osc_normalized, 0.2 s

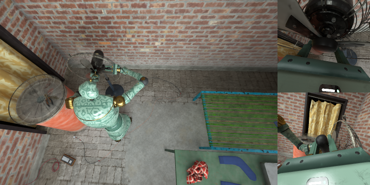R 450 -62 1253, 0 96 26, 91 -12 41, 26. L 552 172 1016, 78 34 -52, -4 -80 -59, 72. Base. Camera -341 -459 2359, 40 3 -91, -1 -100 -4

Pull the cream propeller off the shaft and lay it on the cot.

[-0.071, -0.196, 0.042, -0.004, 0.006, -0.009, 0.99, 0.000, 0.000, 0.000, 0.000, 0.000, 0.000, -0.17, 0.000, 0.000, 0.000]
